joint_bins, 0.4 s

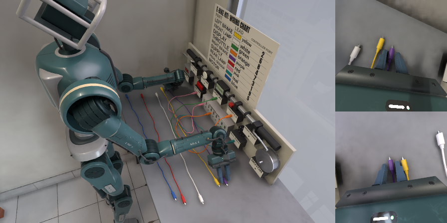R joints 27 3 6 71 -35 -94 81, 498 -401 16, -2 -57 -82, -100 3 1, 23. L joints 31 -1 -12 65 -29 -106 104, 500 281 16, -9 57 -81, 99 16 0, 23. Torso joints 508. Base. Camera 89 -765 908, 26 67 -70, 93 -36 0

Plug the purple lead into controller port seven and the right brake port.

129 128 129 127 127 127 129 0 128 128 128 129 128 128 128 1 128 128 128 128
